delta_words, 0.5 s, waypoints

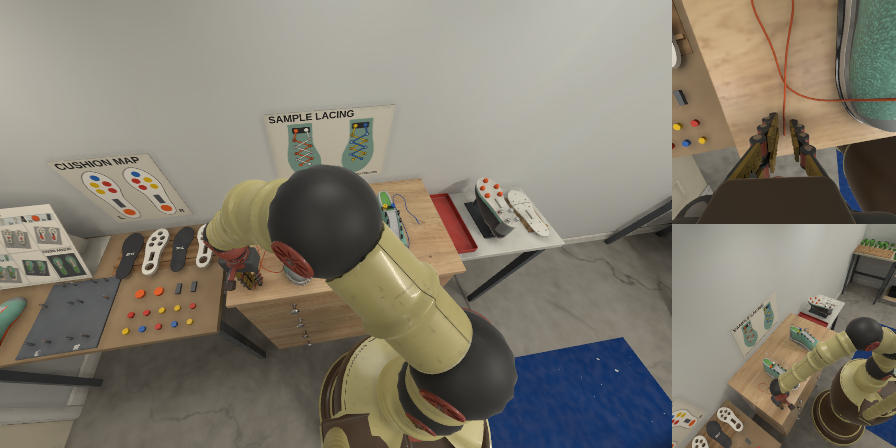R -256 762 314, 1 100 0, 100 -1 0, 18. Camera 1732, 1 82 58, 100 -1 0

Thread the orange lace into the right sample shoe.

R up 8 away 10 tipaway 0 open 1
